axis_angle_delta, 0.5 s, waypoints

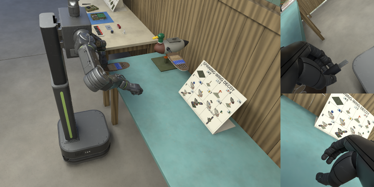R 364 -329 902, 28 9 -96, 95 -20 25, 26, tips 13 20 105, 20 58 105, 6 58 106, -9 34 55, -18 33 49. L 214 119 806, -12 -1 -99, -8 100 0, 10, tips 12 -29 105, 20 -51 105, 5 -51 106, -8 -34 49, -18 -33 45. Base. Camera -42 -1338 1888, 29 68 -67, 94 -33 8

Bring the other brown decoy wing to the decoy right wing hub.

right position: 0.0 0.0 0.0; gripper: 2.6; thumb: 0.0 0.0 0.0; index: 0.0 0.0 0.0; middle: 0.0 0.0 0.0; ring: 0.0 0.0 0.0; little: 0.0 0.0 -0.1
left position: 0.0 0.0 4.5; gripper: 0.0; thumb: 0.3 -1.9 -0.8; index: -0.2 0.9 -0.3; middle: 0.0 1.0 -0.4; ring: 0.0 -0.1 -0.2; little: 0.0 -0.1 -0.1
base: 0.0 0.0 0.0
